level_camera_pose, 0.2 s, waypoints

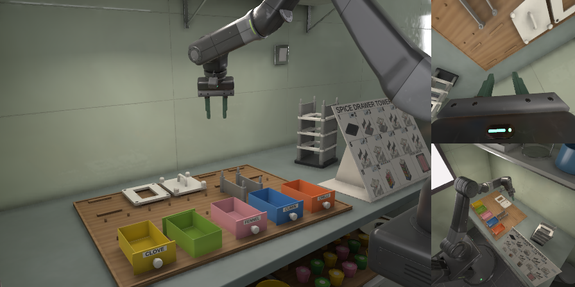R -1 172 1109, 0 95 32, -100 0 0, 40. Base. Camera 410, -1 24 97, 100 3 0
R500543527500595532400500500040 B500500500

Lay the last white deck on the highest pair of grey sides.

R489547520497595532401500489040
